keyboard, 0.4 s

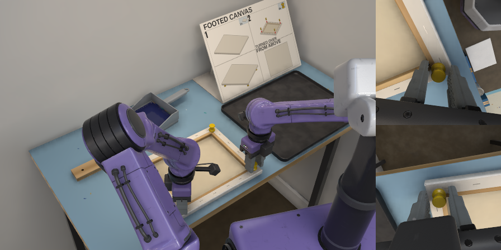R 199 967 875, 0 100 0, -80 0 -60, 31. L -20 968 725, 0 100 0, 0 0 -100, 31. Base. Camera 1005, 0 68 74, 100 1 0

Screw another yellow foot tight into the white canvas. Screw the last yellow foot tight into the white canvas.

R> x31 L> x31
